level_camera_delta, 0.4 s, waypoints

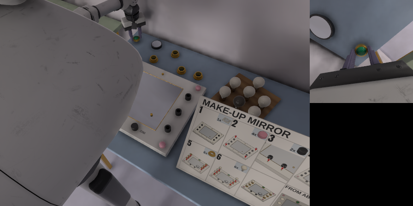R -144 758 924, 0 100 2, -92 1 -39, 36. Base. Camera 787, -5 83 55, 100 6 0

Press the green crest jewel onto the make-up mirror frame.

R530465446500521500464
